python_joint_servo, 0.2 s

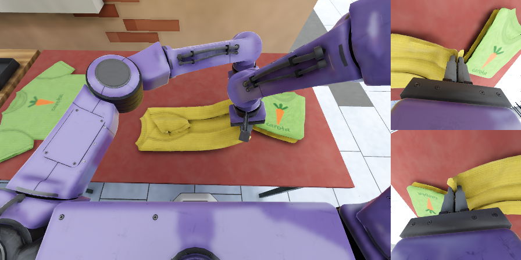R joints 164 -8 21 128 -5 -48 50, 371 -171 109, -1 -24 -97, 2 97 -24, 8. L joints 100 -13 75 54 -41 -83 -95, 512 -182 108, -1 -24 -97, -2 -97 24, 7. Torso joints 691. Base. Head 0 62. Camera 115 0 588, 47 0 -88, 0 -100 0
right.servo_j([2.863, -0.143, 0.369, 2.240, -0.080, -0.832, 0.872])
right.gripper.move(0.008)
left.servo_j([1.750, -0.222, 1.304, 0.944, -0.711, -1.449, -1.656])
left.gripper.move(0.007)
torso.move(0.691)
base.move(0.000, 0.000, 0.000)
head.move(0.001, 1.081)

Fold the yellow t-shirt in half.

right.servo_j([2.917, -0.115, 0.388, 2.229, -0.121, -0.980, 0.969])
right.gripper.move(0.006)
left.servo_j([1.771, -0.202, 1.354, 0.960, -0.703, -1.408, -1.673])
left.gripper.move(0.005)
base.move(0.000, 0.000, 0.001)
head.move(-0.001, 1.081)
